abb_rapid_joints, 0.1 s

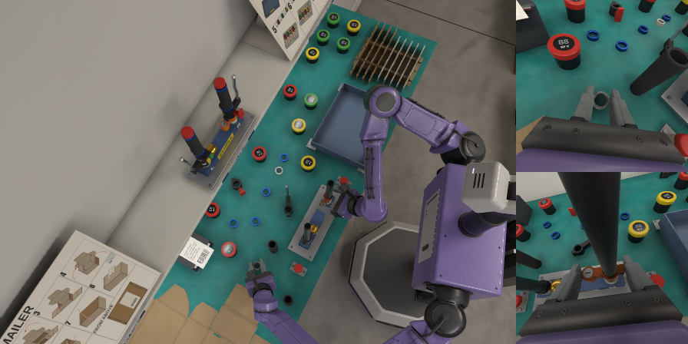R joints 114 17 56 131 18 107 101, 437 -76 112, 73 -21 -65, -27 -96 0, 74. L joints 77 53 80 80 124 38 -74, 631 198 27, 38 -66 -64, -86 -50 1, 30. Torso joints 718. Base. Camera 428 350 1556, 18 -31 -94, -96 -25 -10
T_ROB_R: MoveAbsJ [114.3,16.9,56.4,131.4,17.7,107.3,101.3], vmax, fine, tool0;
T_ROB_R: g_MoveTo 73.9;
T_ROB_L: MoveAbsJ [77.1,52.6,80.1,79.5,123.7,38.0,-73.7], vmax, fine, tool0;
T_ROB_L: g_MoveTo 30.0;
Set_torso [717.8];
Set_base [0.0,0.0,0.0];

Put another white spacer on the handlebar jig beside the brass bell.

T_ROB_R: MoveAbsJ [111.7,15.5,54.3,130.1,15.1,106.8,103.4], vmax, fine, tool0;
T_ROB_R: g_MoveTo 63.9;
T_ROB_L: MoveAbsJ [81.0,54.2,79.8,81.9,122.0,42.3,-73.5], vmax, fine, tool0;
T_ROB_L: g_MoveTo 0.0;
Set_base [-0.1,0.0,0.0];
